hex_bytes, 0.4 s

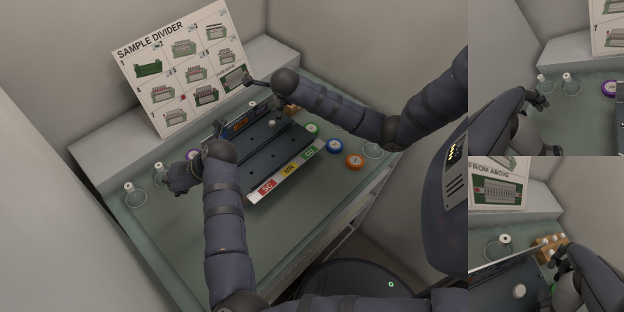R 106 710 716, -1 100 -1, 27 2 96, 23, tips 17 20 107, 17 73 108, 6 43 70, -10 41 61, -22 40 56. L -159 687 434, 2 99 14, 99 0 -15, 68, tips 15 -5 124, 24 -88 125, 6 -88 125, -10 -40 66, -21 -39 60. Base. Camera 836, -5 80 60, 100 6 0

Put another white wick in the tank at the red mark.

67ABD28697E57FD64BC2180080080080080080080080281680180481B80480281C8008008008008008004BE800800800800800800800800800800800800800800800800800800
